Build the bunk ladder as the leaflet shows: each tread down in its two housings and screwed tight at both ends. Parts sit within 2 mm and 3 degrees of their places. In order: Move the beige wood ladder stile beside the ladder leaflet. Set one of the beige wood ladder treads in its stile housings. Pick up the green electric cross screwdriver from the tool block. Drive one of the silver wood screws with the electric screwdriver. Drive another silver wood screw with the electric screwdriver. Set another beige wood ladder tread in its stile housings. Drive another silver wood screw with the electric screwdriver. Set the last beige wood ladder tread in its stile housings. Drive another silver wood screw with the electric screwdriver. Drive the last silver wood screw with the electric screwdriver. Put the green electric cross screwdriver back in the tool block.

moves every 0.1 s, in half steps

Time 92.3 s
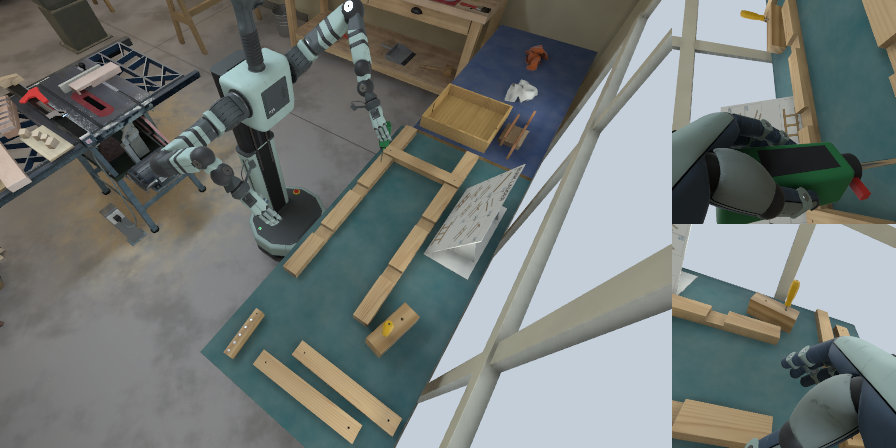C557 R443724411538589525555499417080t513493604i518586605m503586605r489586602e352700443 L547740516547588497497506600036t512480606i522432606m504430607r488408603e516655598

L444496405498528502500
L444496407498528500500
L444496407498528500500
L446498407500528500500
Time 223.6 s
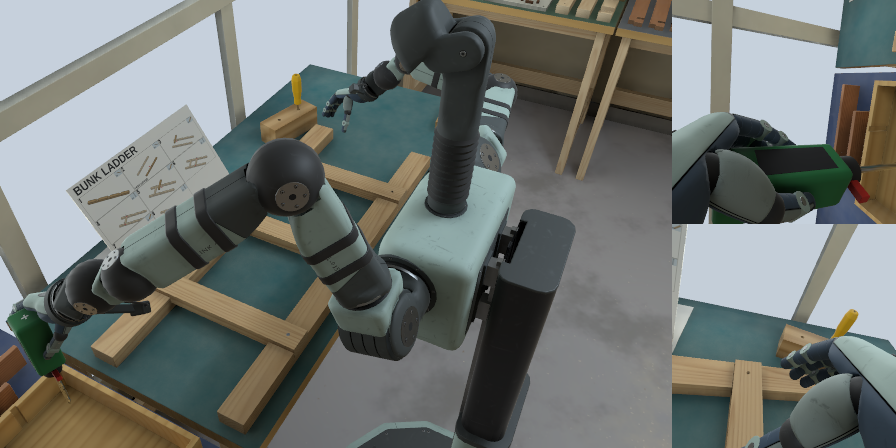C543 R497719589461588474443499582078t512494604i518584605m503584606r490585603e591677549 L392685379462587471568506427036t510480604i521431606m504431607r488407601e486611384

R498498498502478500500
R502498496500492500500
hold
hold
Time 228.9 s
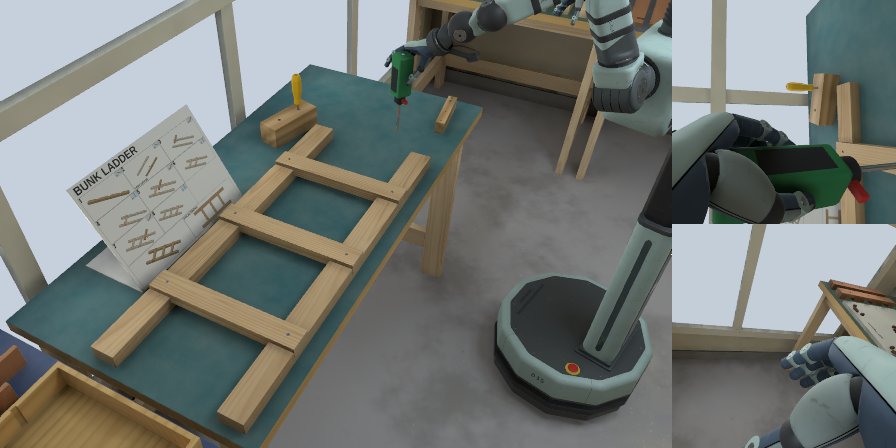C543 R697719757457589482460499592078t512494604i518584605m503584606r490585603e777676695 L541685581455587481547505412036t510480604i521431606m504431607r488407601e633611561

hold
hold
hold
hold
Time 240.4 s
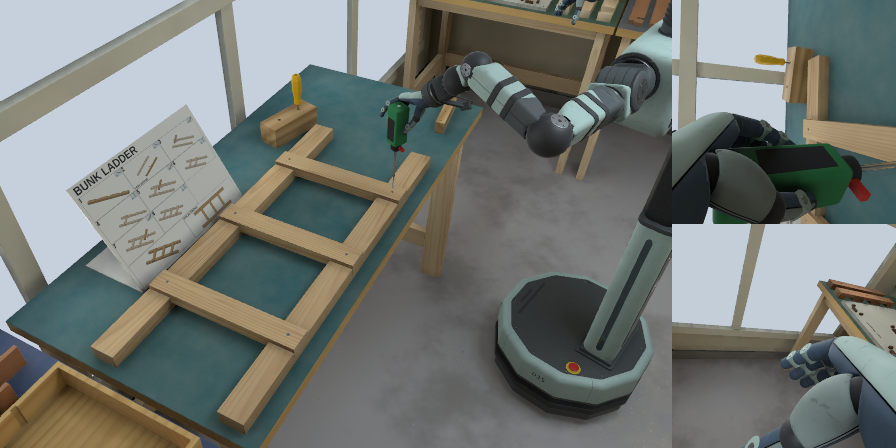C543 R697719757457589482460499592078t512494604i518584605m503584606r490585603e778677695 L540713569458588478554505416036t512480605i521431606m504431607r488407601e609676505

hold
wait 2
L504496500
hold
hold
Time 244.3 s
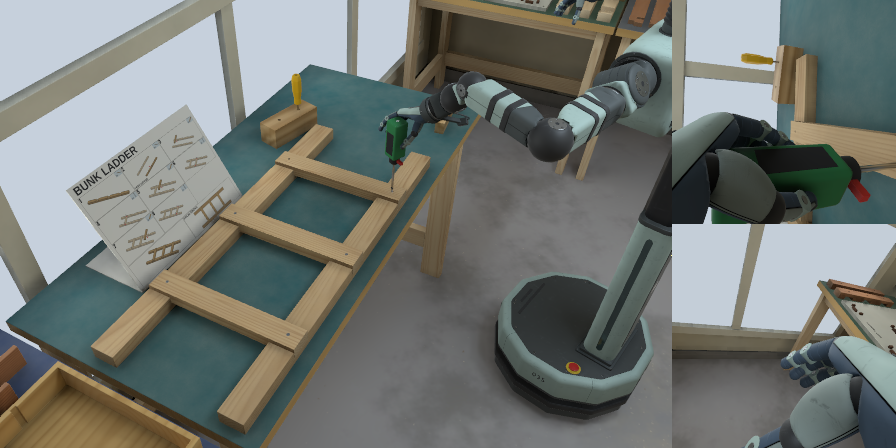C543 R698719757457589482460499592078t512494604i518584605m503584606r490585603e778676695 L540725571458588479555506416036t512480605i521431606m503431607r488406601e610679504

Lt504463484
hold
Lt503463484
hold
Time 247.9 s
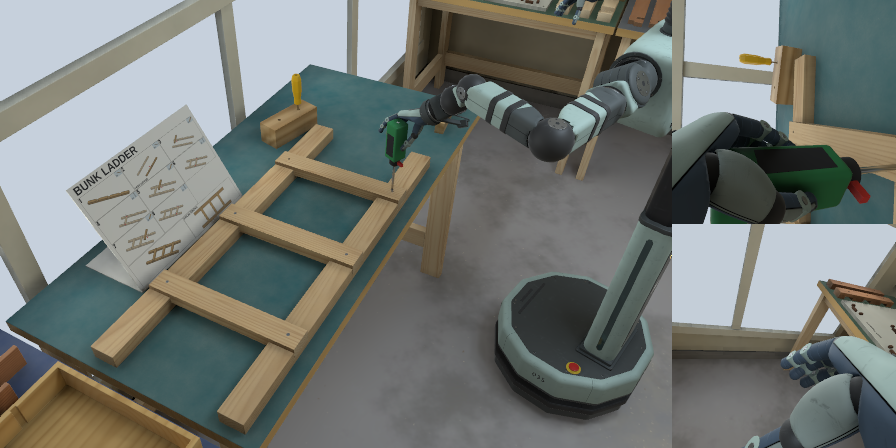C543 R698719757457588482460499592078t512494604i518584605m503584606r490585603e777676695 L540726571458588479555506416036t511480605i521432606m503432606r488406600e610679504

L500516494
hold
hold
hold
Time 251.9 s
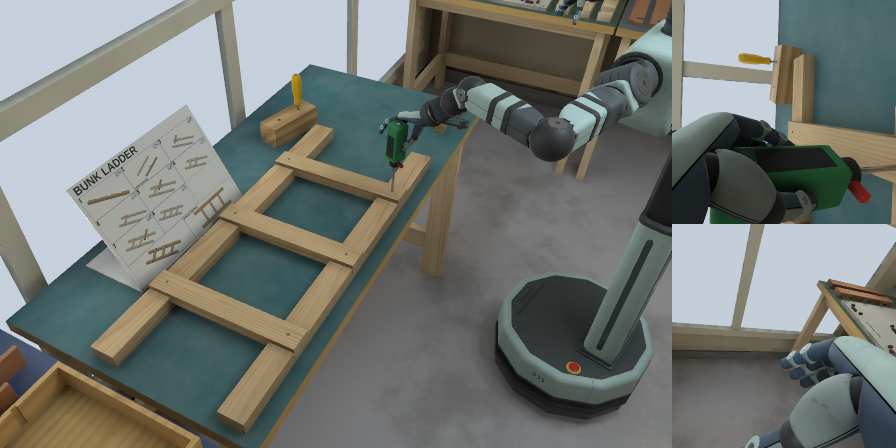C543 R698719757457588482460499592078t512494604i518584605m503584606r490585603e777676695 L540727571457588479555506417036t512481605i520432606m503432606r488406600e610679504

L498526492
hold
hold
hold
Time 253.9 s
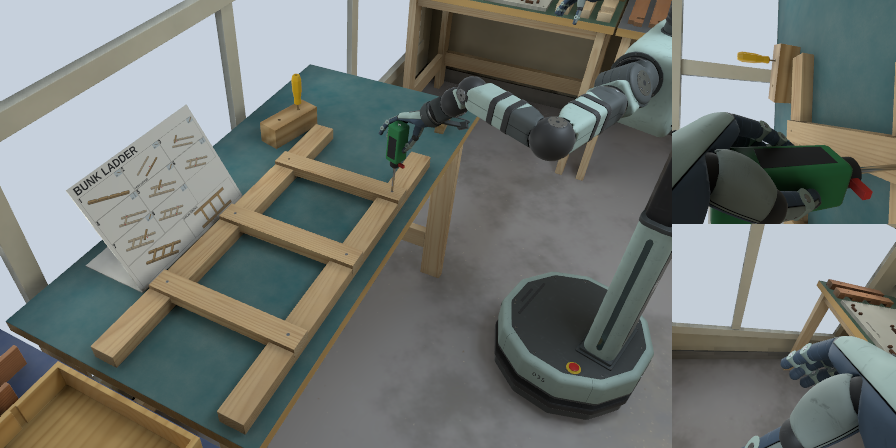C543 R698719757457588482460499592078t512494604i518584605m503584606r490585603e777676695 L540728571458588478556506417036t515481605i520431606m503433606r488406600e610679505

hold
L498528494
hold
hold
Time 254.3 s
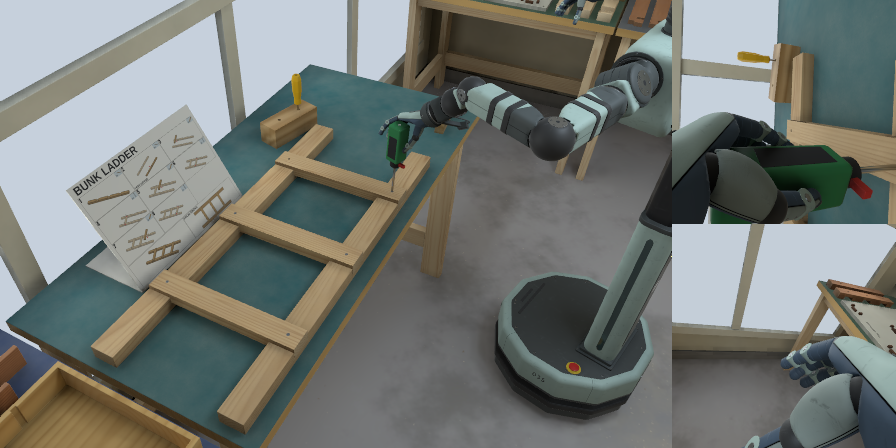C543 R698719757457588482460499592078t512494604i518584605m503584606r490585603e777676695 L540728571458588478556506417036t516481605i519431606m502433606r488406600e610679505

hold
hold
L496530494
hold
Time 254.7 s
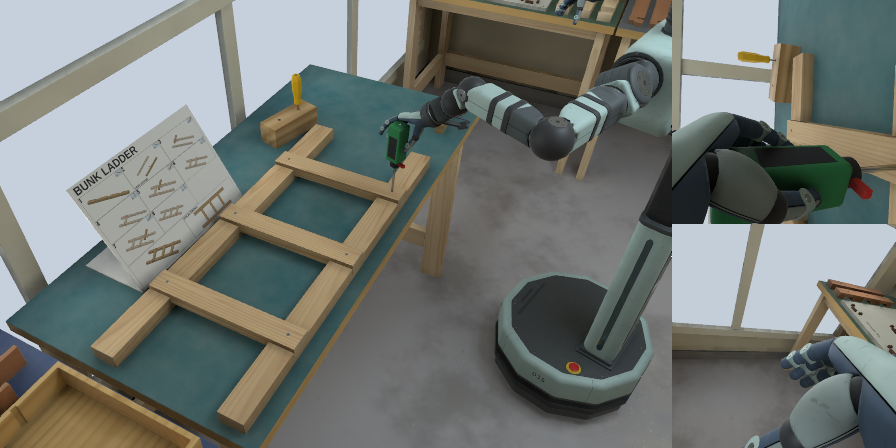C543 R699719757457588482460499592078t512494604i518584605m503584606r490585603e777676695 L540728571458588478556506417036t516481605i519431606m502433606r488406600e610679505

hold
hold
hold
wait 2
L500490496500502500500
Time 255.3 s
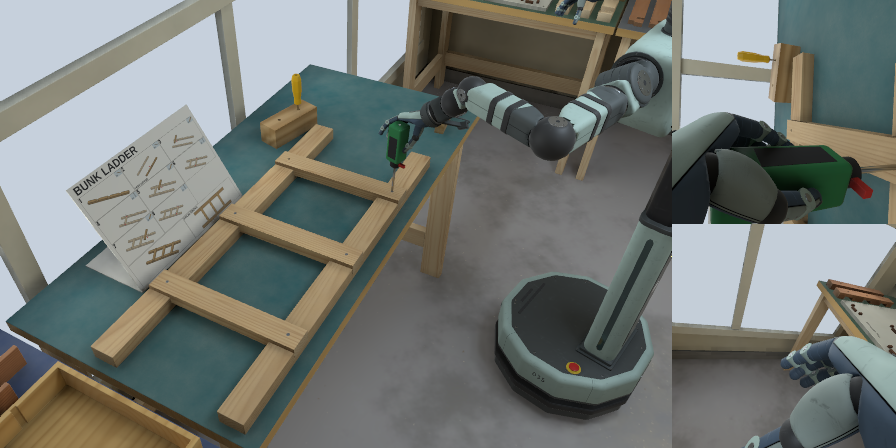C543 R699719757457588482460499592078t512494604i518584605m503584606r490585603e777676695 L540728571458588478556505417036t516480605i519431606m502433606r488406600e610679505

L506454502
L516444536504508502500t502463484
L534456568502514502500t502463484m500514497
L549478588500518502500t501463484
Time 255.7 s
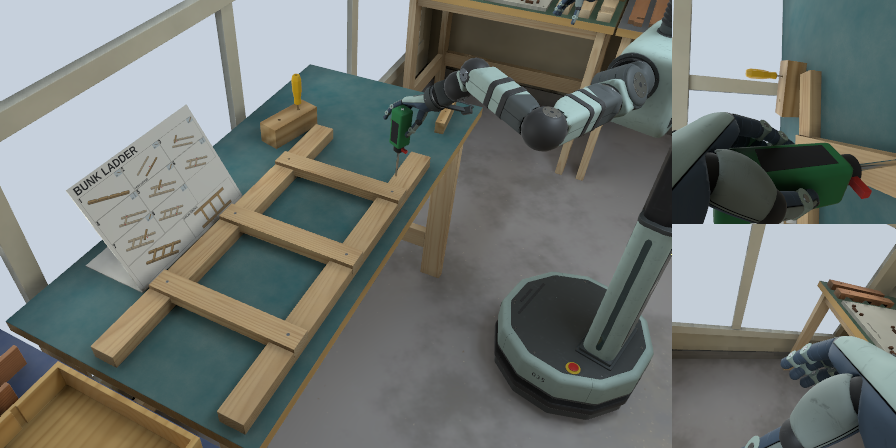C543 R697719757457589482460499592078t512494604i518584605m503584606r490585603e777676695 L544720580457588480551506414036t514480605i521431606m503432607r488407601e607674507

L553490600500522502500
L551496604502522500500t500463483
L549498604502522498500t500462483
L549500604502522500500
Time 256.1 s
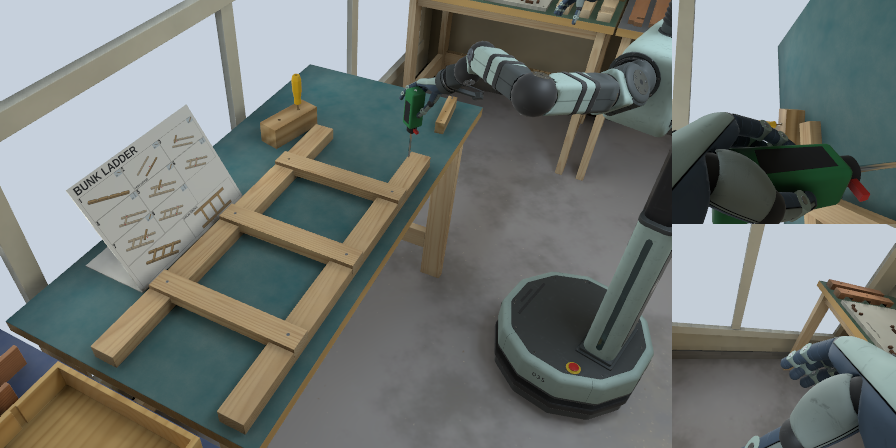C543 R697719757457589482460499592078t512494604i518584605m503584606r490585603e778676695 L554719603454588488536506407036t511480605i521431606m503431607r488407601e601661519

L549498602502522500500
L551496602500520500500
L553496602500520500500
L551496602502522500500
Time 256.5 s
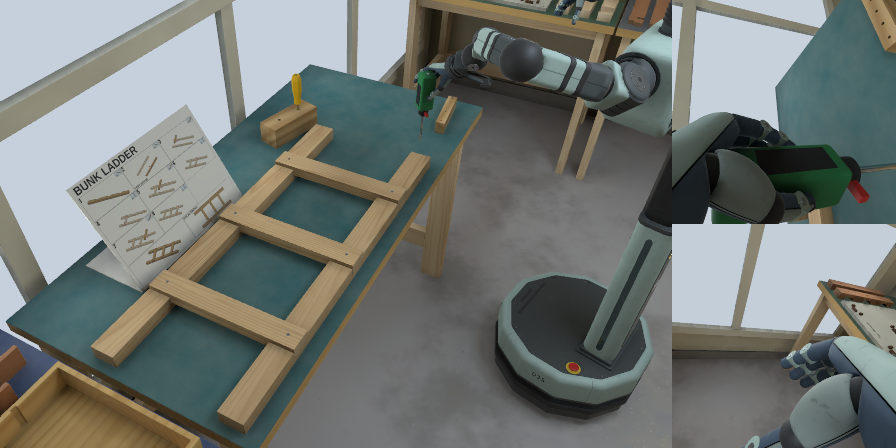C543 R698719757457589482460499592078t512494604i518584605m503584606r490585603e778677695 L565719625453588494522506403036t510480605i521431606m503431607r488407601e597651538

L549498600502522500500
L549498600502522500500
L549498602500522500500
L547496600500520500500
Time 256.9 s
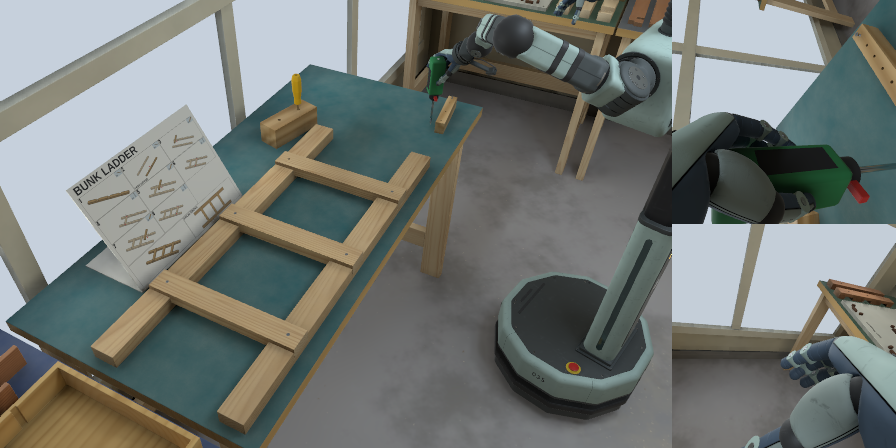C543 R698719757457589482460499592078t512494604i518584605m503584606r490585603e778677695 L574719647453588502507506400036t510480605i521432606m503431607r488407601e597647557

L549496600502520500500e507504590
L549496600502520500500e509510586
L549498598502522500500
L547498600502522500500
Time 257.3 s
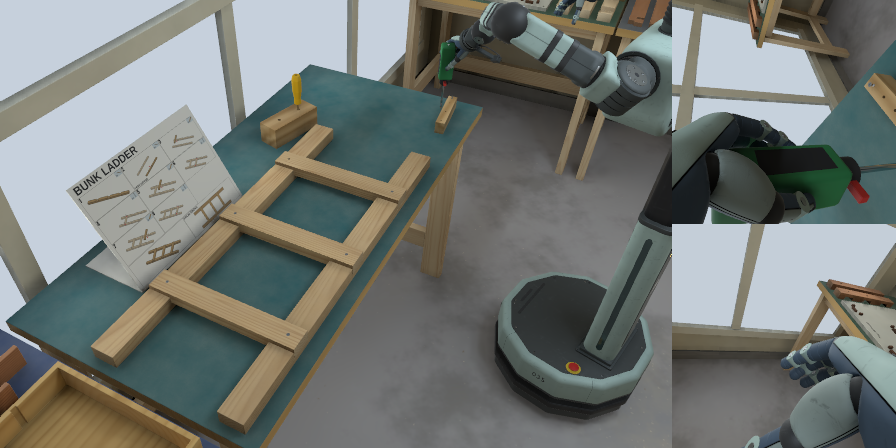C543 R698719757457589482460499592078t512494604i518584605m503584606r490585603e778676695 L584719670454588509491506401036t510480605i521432606m503431607r488407601e599647575

L547498598500522500500
L547496598500520500500
L547498598502520500500
L543512588502518500500e535538578
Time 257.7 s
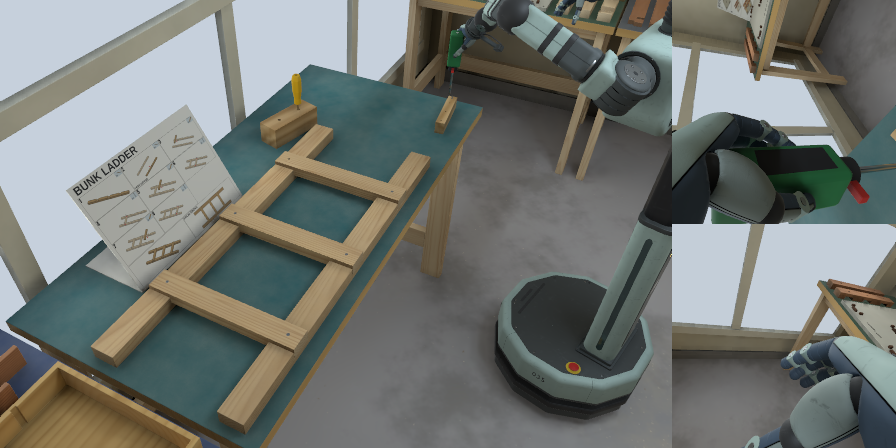C543 R698719757457589482460499592078t512494604i518584605m503584606r490585603e778676695 L594720692456588516477506403036t510480605i521432606m503431607r488407601e607650593

L536520572502516500500e530544566
L522516538502510500500
L508502510
hold
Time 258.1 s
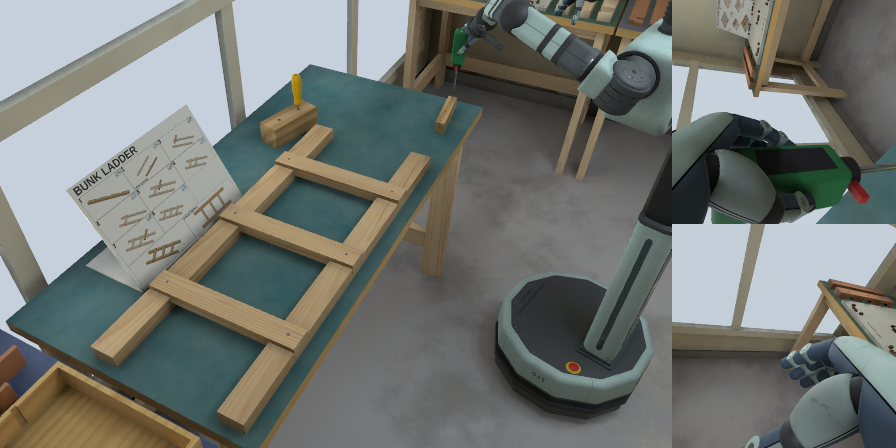C543 R698719757457589482460499592078t512494604i518584605m503584606r490585603e778676695 L598723700457588519471506404036t510480605i521432606m503431607r488407601e610656602

hold
hold
hold
L500498496
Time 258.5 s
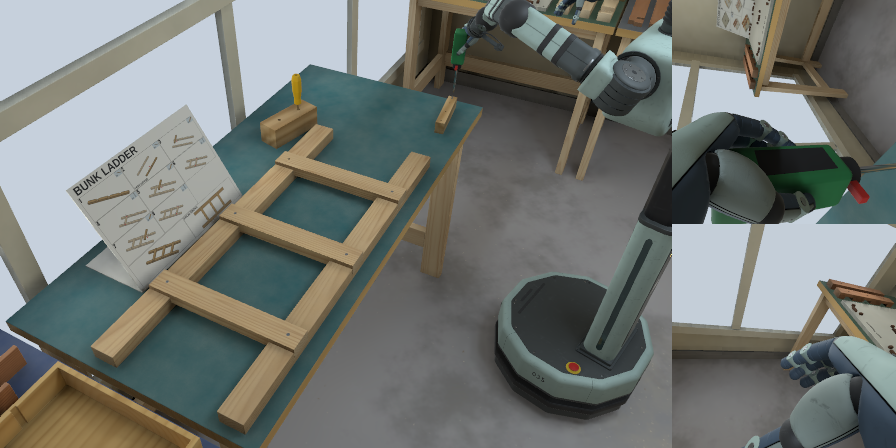C543 R698719757457589482460499592078t512494604i518584605m503584606r490585603e778676695 L598723700457588519471506404036t510480605i521432606m503431607r488407601e610656602

L498498496
hold
hold
hold
hold
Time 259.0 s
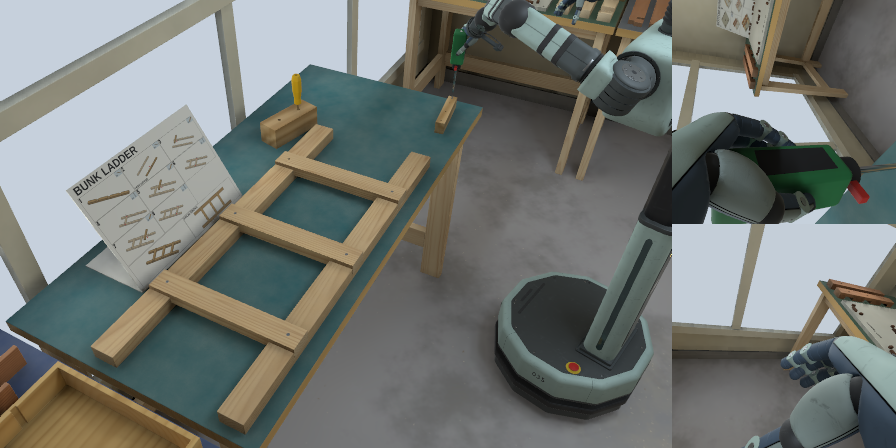C543 R698719757457589482460499592078t512494604i518584605m503584606r490585603e778677695 L597723700457588519471506404036t510480605i521432606m503431607r488407601e610656602

L502500494
L500506492
L500508490
L500508492
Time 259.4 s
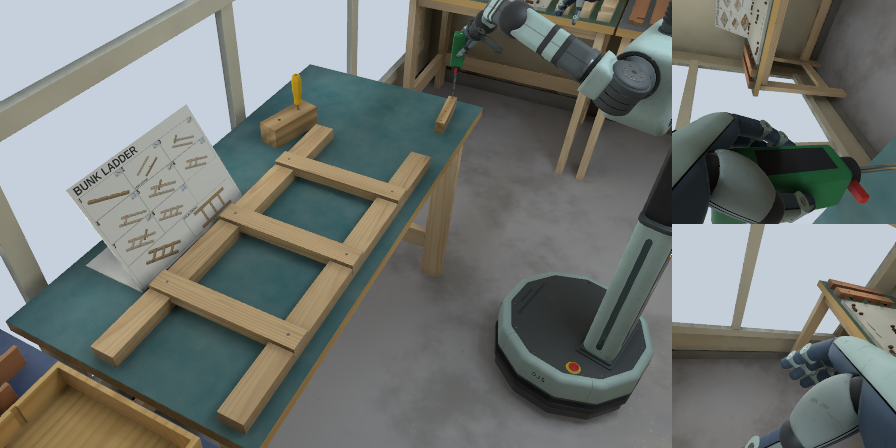C543 R698719757457589482460499592078t512494604i518584605m503584606r490585603e778677695 L597725699457588519471506404036t510480605i521432606m503431607r488407601e610657601

hold
hold
L502496498
hold
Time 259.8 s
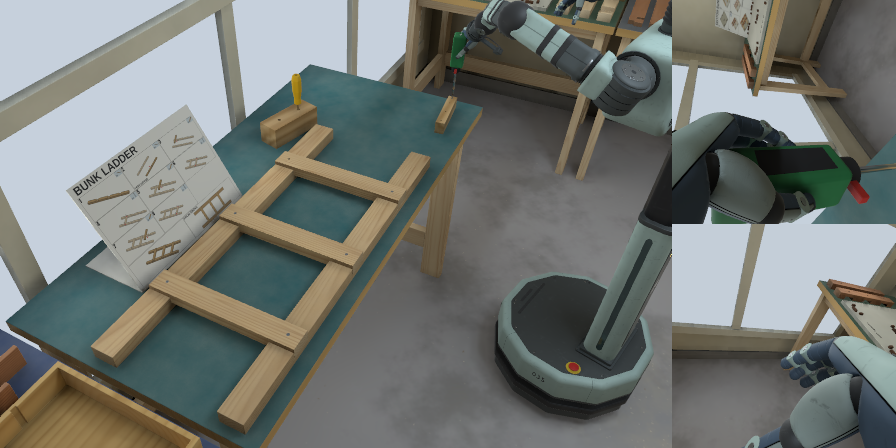C543 R698719757457589482460499592078t512494604i518584605m503584606r490585603e778677695 L597725699457588519471506404036t510480605i521432606m503431607r488407601e610657601

hold
L500498496
L500500498
L500506498
L502512496
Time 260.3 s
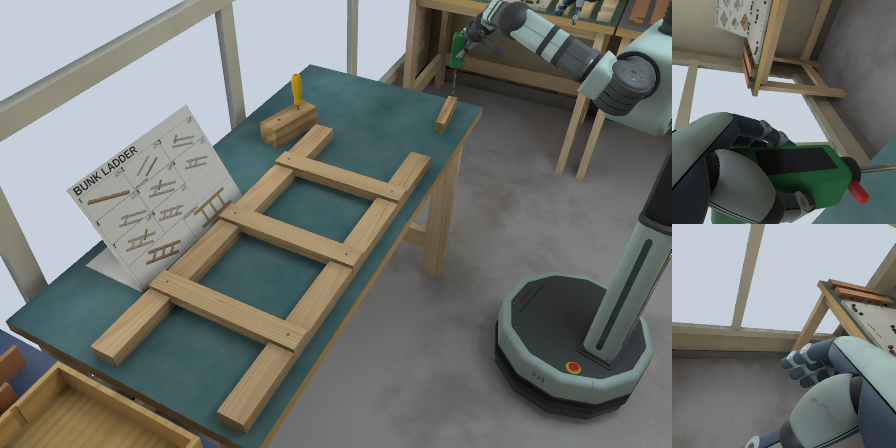C543 R698719757457589482460499592078t512494604i518584605m503584606r490585603e778677695 L597726699457588519471506404036t510480605i521432606m503431607r488407601e610658602

L502510494t507463484
L500510494
Lt509462484
hold
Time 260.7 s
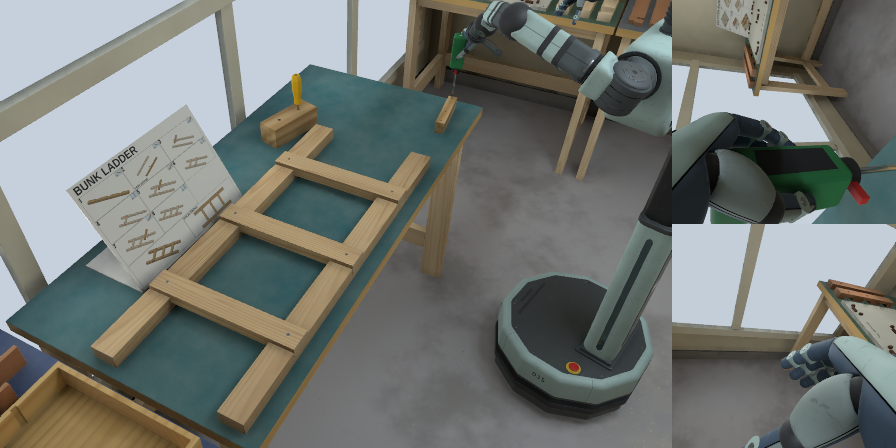C543 R698719757457589482460499592078t512494604i518584605m503584606r490585603e778676695 L597726699456588519471507404036t510480605i521432606m503432607r488406600e610658602

L500506496
L502498496t505462483
hold
hold
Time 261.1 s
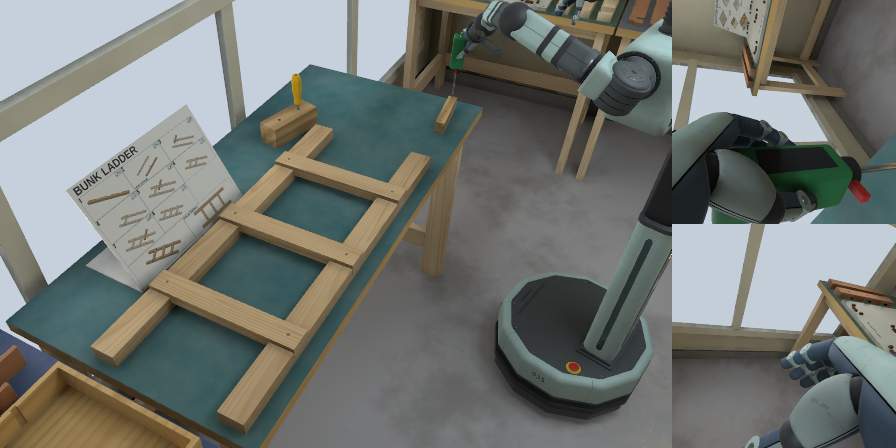C543 R698719757457589482460499592078t512494604i518584605m503584606r490585603e778676695 L597727699457588519471506404036t512480605i521432606m503432607r488407601e610658602

hold
hold
L500498496
hold
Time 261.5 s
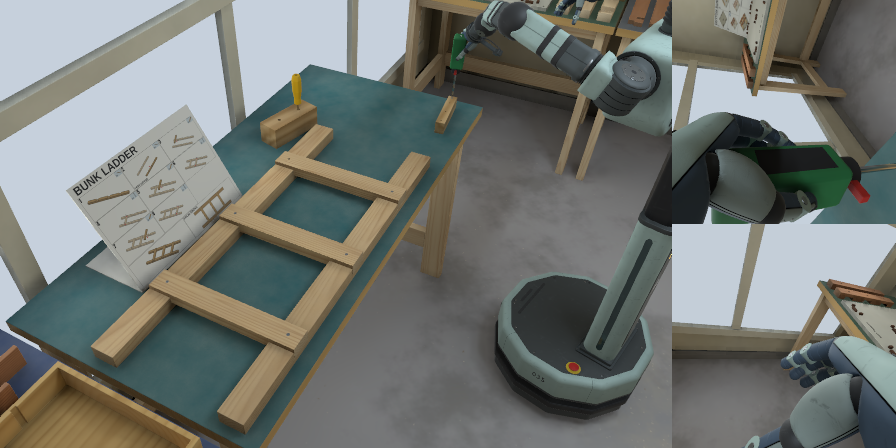C543 R698719757457589482460499592078t512494604i518584605m503584606r490585603e778676695 L597727699457588519471506404036t511480605i521432606m503432607r488407601e610658602

L500498494
L500498492
L502496494
L502496498
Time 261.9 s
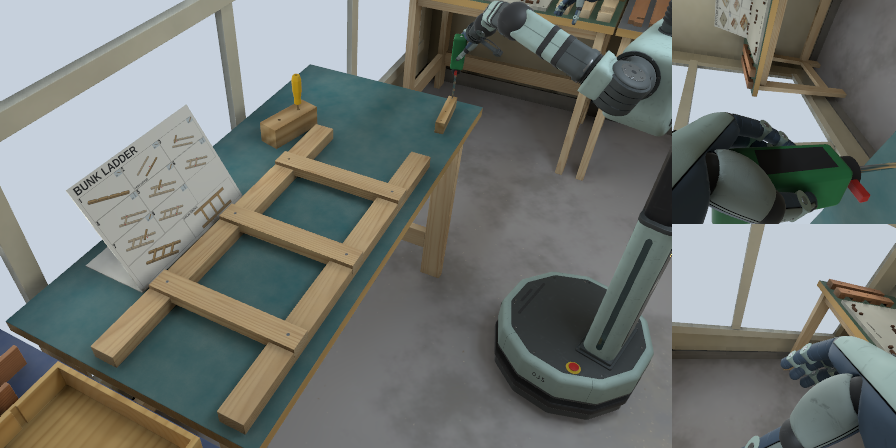C543 R698719757457589482460499592078t512494604i518584605m503584606r490585603e778676695 L597727698457588519471506404036t511480605i521432606m503432607r488407601e609658601

L502494498
L500490498
L500482496
L500474496t506462483
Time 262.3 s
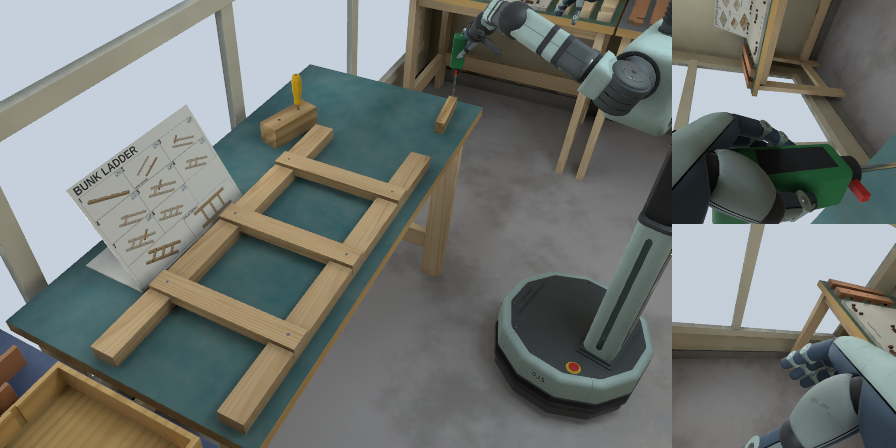C543 R698719757457589482460499592078t512494604i518584605m503584606r490585603e778677695 L597725699457588519471506404036t512480605i521432606m503432607r488407601e610657601

L500464496t505462483
L500454496t504462483
L498434492500498500500t503462483
L494428480t502462483
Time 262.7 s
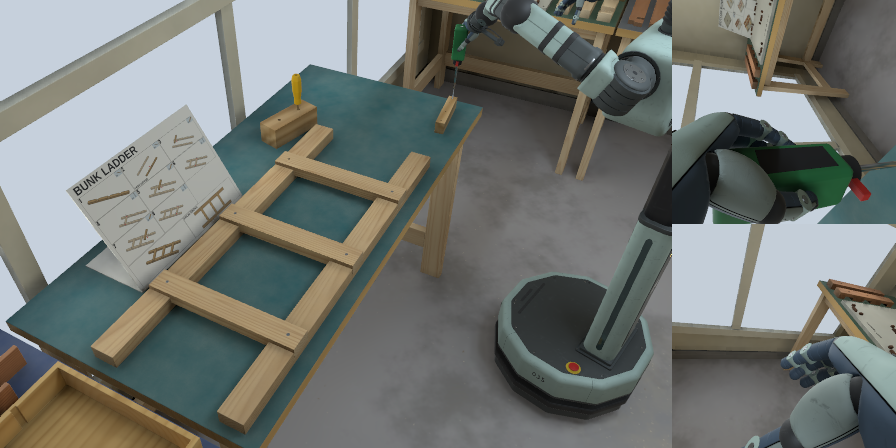C543 R698719757457589482460499592078t512494604i518584605m503584606r490585603e778677695 L597717698457588518472506404036t512480605i521431606m503432607r488407601e611652600

L480446448500494500500e482470454
L465478412500490500500
L455492394500488500500
L451496390500488500500
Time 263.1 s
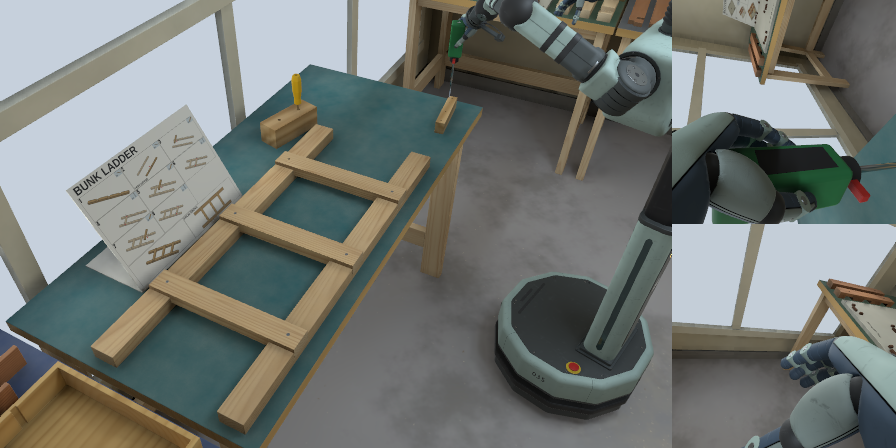C543 R698719757457589482460499592078t512494604i518584605m503584606r490585603e778677695 L591710683456588516478506403036t511480605i521432606m503432607r488407601e605645586

L455498392500488498500
L457498394500488498500e473498412
L459496394500488500500e477504410
L455496392498488500500e483506406
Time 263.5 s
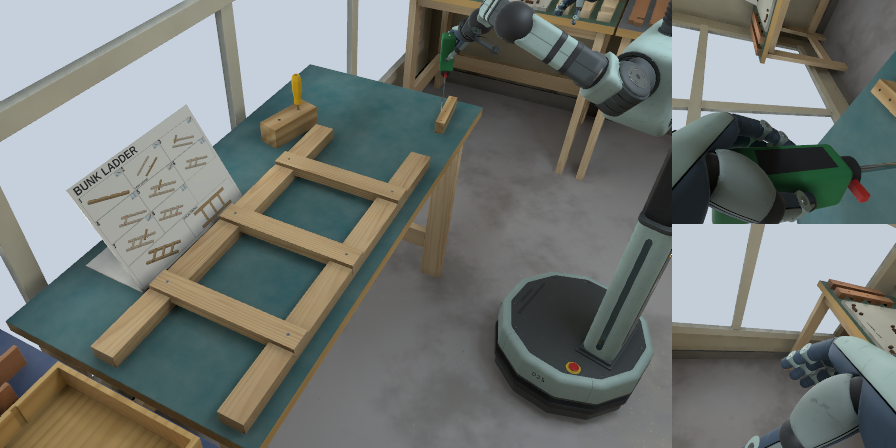C543 R698719757457589482460499592078t512494604i518584605m503584606r490585603e778677695 L581710661455589512486506401036t511480605i521432606m503432607r488407601e599644565

L455496392498488500500
L457498400500488500500
L474498436
hold
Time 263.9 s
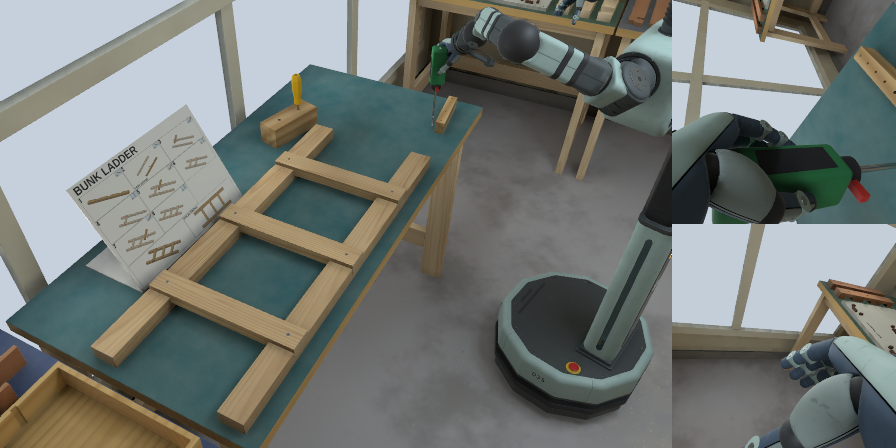C543 R698719757457589482460499592078t512494604i518584605m503584606r490585603e778677695 L573710642455589509493506400036t511480605i521432606m503432607r488407601e597646548

L502496498
hold
hold
hold
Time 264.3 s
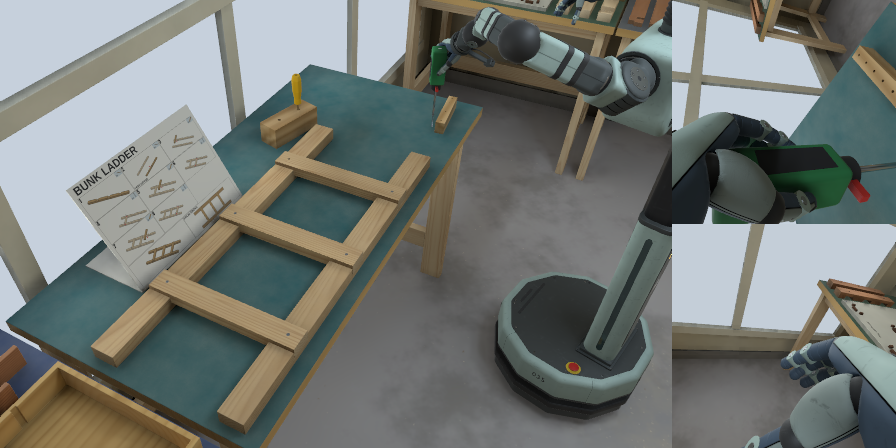C543 R698719757457589482460499592078t512494604i518584605m503584606r490585603e778676695 L573710642455589508493506400036t511480605i521432606m503432607r488407601e598646548

L500496494
L500496494
hold
hold
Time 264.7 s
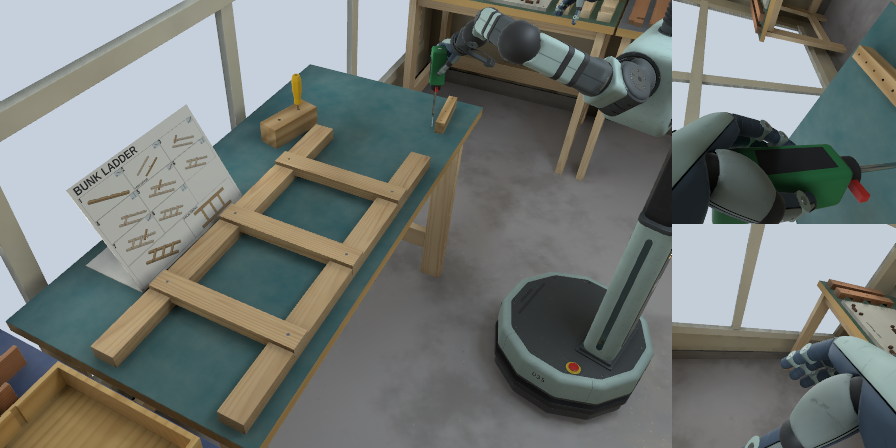C543 R698719757457589482460499592078t512494604i518584605m503584606r490585603e778677695 L573710642455589508493506400036t511480605i521432606m503432607r488407601e598646548

hold
L502496496 B504502502
B511507505
B519512508
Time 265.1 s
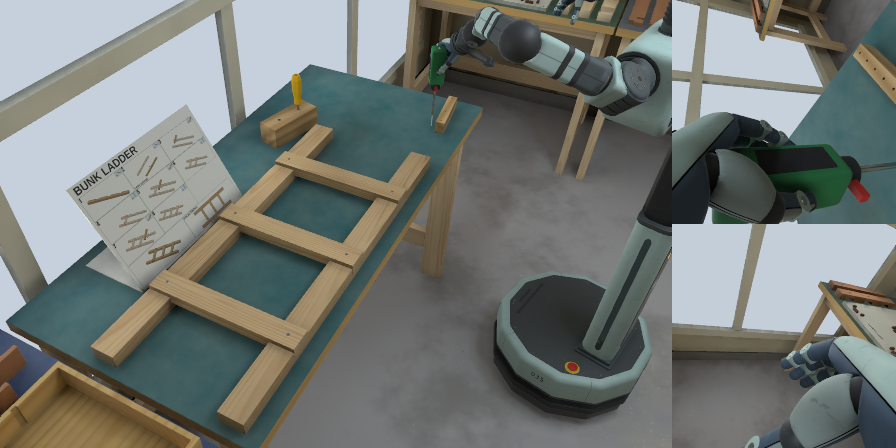C543 R696719757457588482459499591078t512494604i518584605m503584606r490585603e775676696 L572709641454589508494506400036t511480605i521432606m503432607r488407601e596646547

B526517511
B534523515
B540527517
B544530519
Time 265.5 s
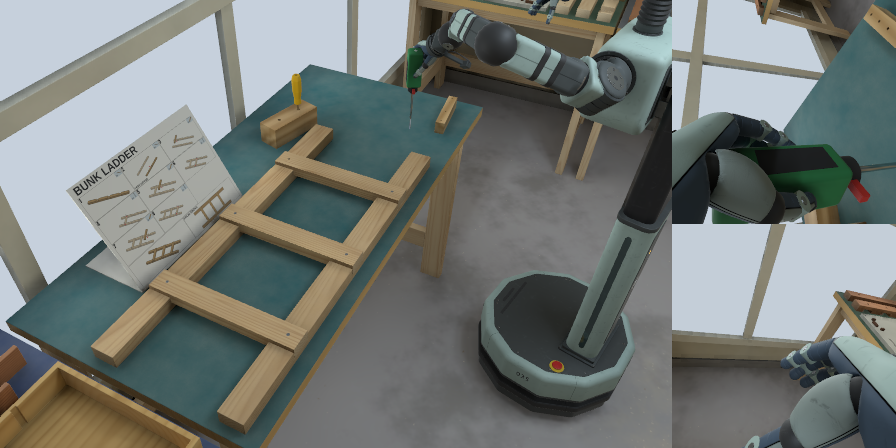C543 R671719759458589480456499590078t512494604i518584605m503584606r490585603e754676701 L552710638455589506498506400036t511480605i521432606m503432607r488407601e581646545

B549534522
B552536523
B555537524
B555537525
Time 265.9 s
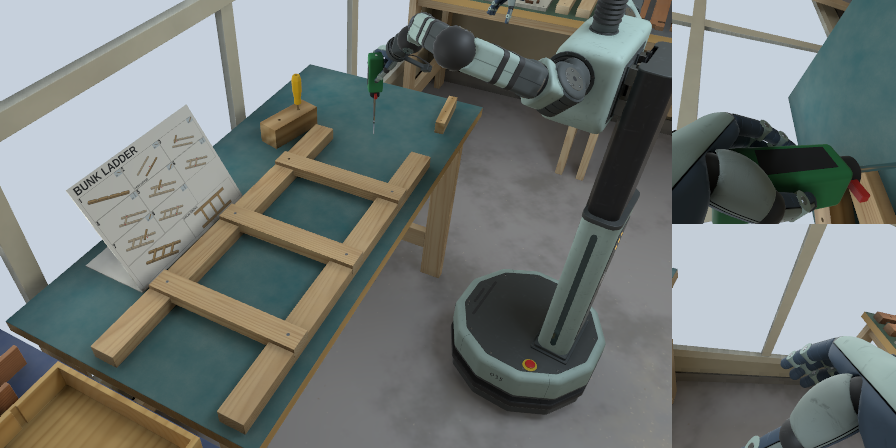C543 R634719759459589477450499587078t512494604i518584605m503584606r490585603e720676706 L523710630454589503505506400036t511480605i521432606m503432607r488407601e558646539

B556538525
B555537524
B552535523
B549534522
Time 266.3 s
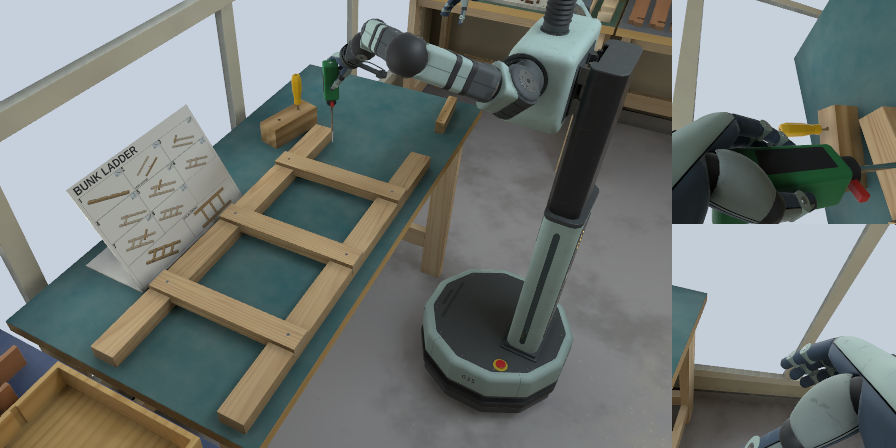C543 R594719756461589474444499583078t512494604i518584605m503584606r490585603e684677710 L492710620454589500512506401036t511480605i521432606m503432607r488407601e534646532

B544531520
B538526517
B534522515
B527517511
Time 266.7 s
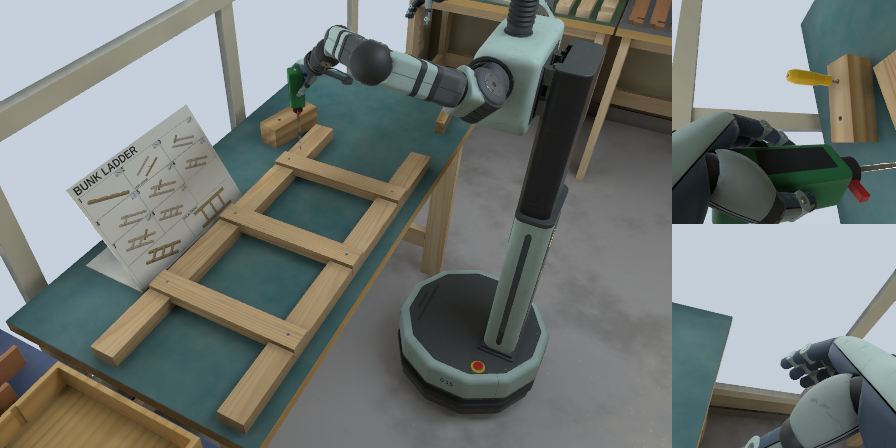C543 R564719752463589473440499580078t512494604i518584605m503584606r490585603e658677710 L470710610454589498517506402036t511480605i521432606m503432607r488407601e517646525

B519512508
B511507505
hold
hold
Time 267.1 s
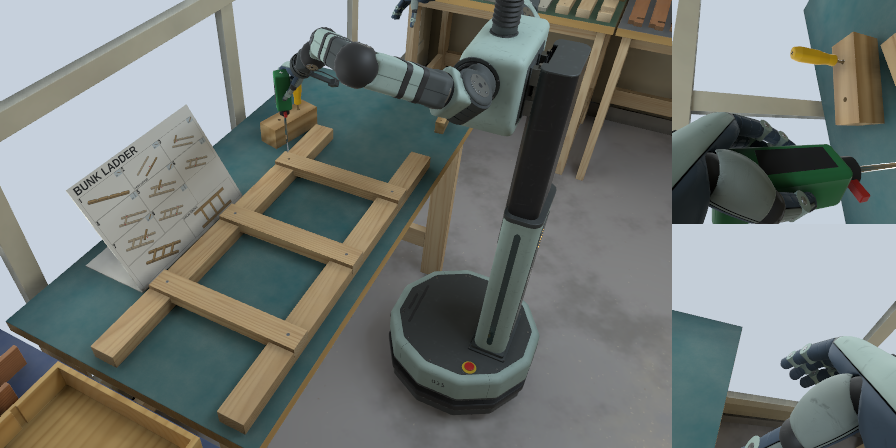C543 R555719750463589472438499579078t512494604i518584605m503584606r490585603e649677710 L463710607454589497519506402036t511480605i521432606m503432607r488407601e511646522

hold
hold
hold
hold
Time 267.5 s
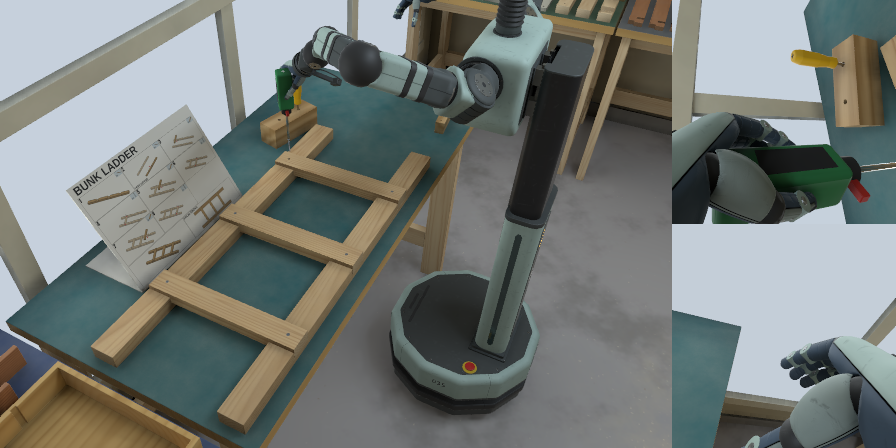C543 R556719751463588472438499579078t512494604i518584605m503584606r490585603e649676711 L464710608454589497519506402036t511480605i521432606m503432607r488407601e511646523

hold
hold
hold
hold
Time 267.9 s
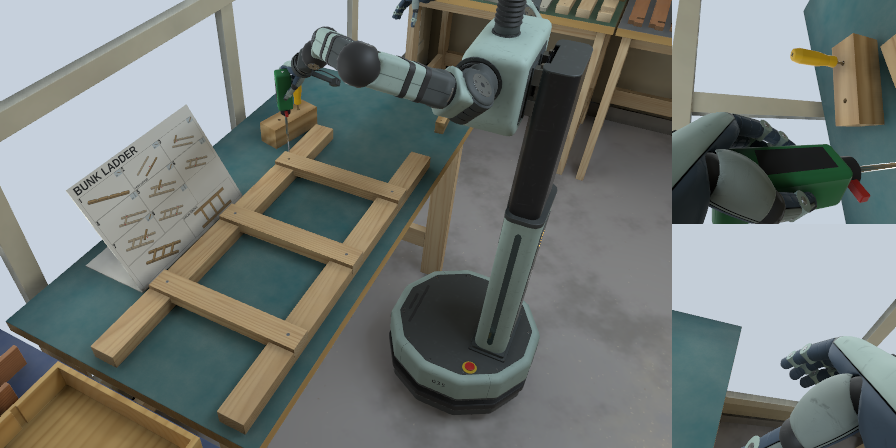C543 R556719751463589472438499579078t512494604i518584605m503584606r490585603e649677711 L464710608454589497519506402036t511480605i521432606m503432607r488407601e511646523

L502510498
L502522498500502502500
L502518498
hold
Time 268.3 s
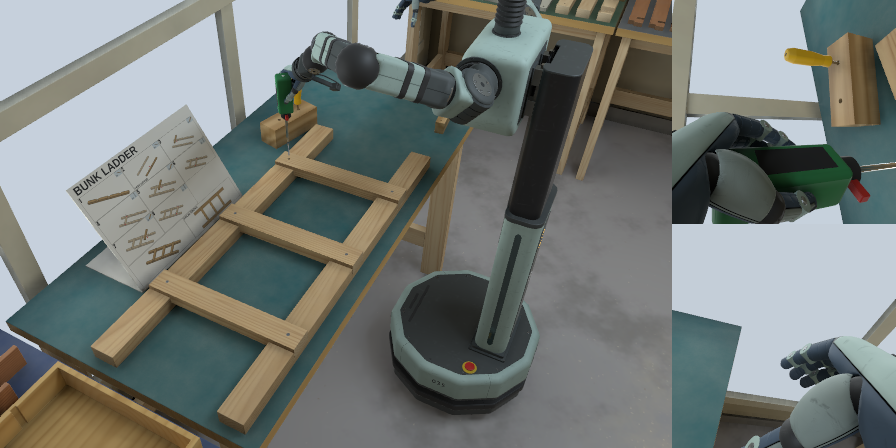C543 R556719751463589472438499579078t512494604i518584605m503584606r490585603e649676711 L464713608454589497518506402036t511480605i521432606m503432607r488407601e511647523

hold
hold
L504500496
L502504496
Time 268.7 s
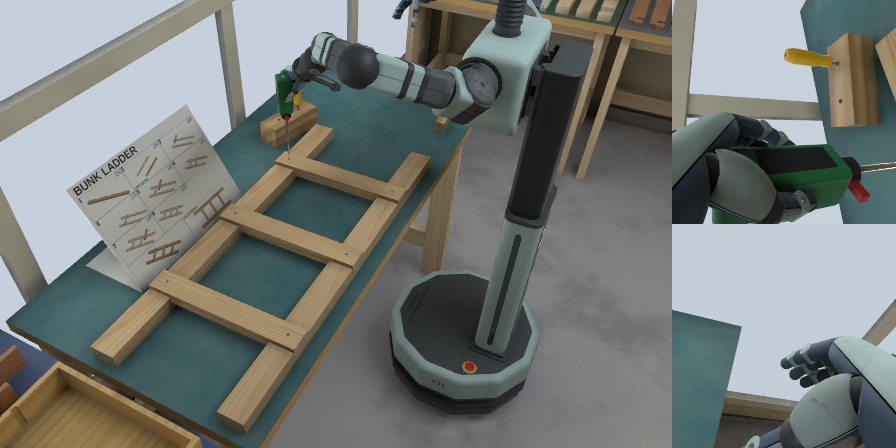C543 R556719751463589472438499579078t512494604i518584605m503584606r490585603e649677711 L464713608453588497518506402036t511480605i521432606m503432607r488407601e511647523

L500508496500500498500
L500506498
hold
hold
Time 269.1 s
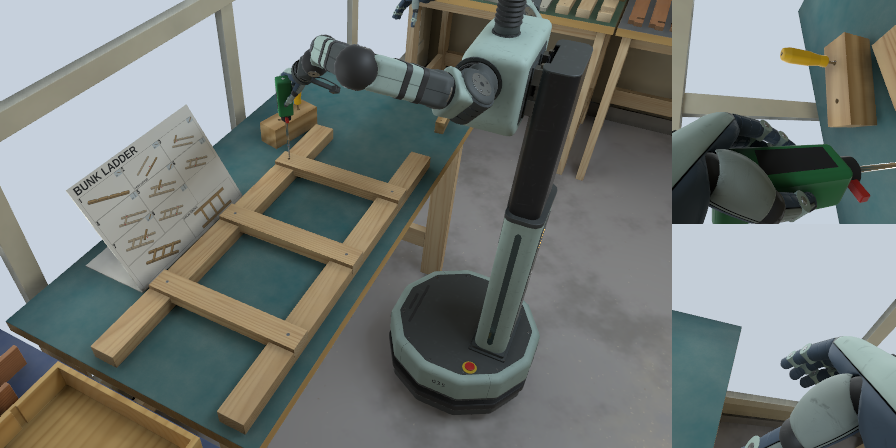C543 R556719751463589472438499579078t512494604i518584605m503584606r490585603e649676711 L464715608454589497518506402036t511480605i521432606m503432607r488407601e510648523

hold
L502498496
L500502496
L500508496
L500512496
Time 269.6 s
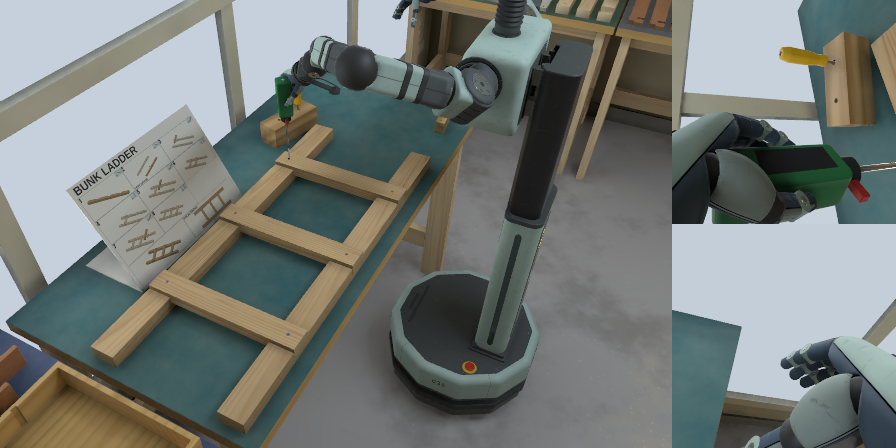C543 R556719751463589472438499579078t512494604i518584605m503584606r490585603e649677711 L464716608454589497518506402036t511480605i521432606m503432607r488407601e510648523

hold
L502500498
hold
hold
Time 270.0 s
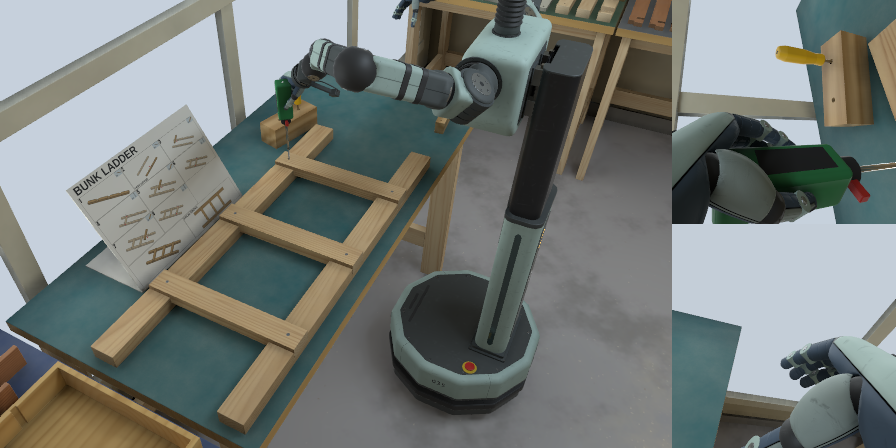C543 R556719751463589472438499579078t512494604i518584605m503584606r490585603e649677711 L464717608454589497518506402036t511480605i521432606m503432607r488407601e510649524

L504508498
L504520498
L502526498
L502522498500500502500
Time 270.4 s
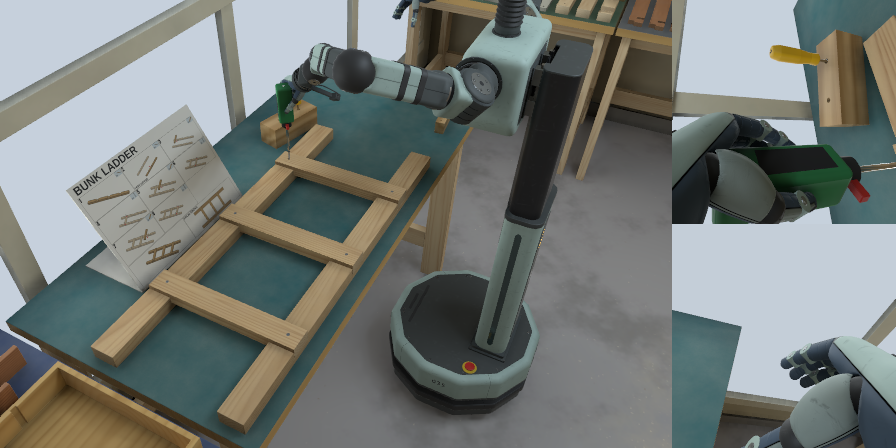C543 R556719751463589472438499579078t512494604i518584605m503584606r490585603e649677711 L464721608454589497518505402036t511480605i521432606m503432607r488407601e509650524

L502516498
L504512498
L504508498
L502504498
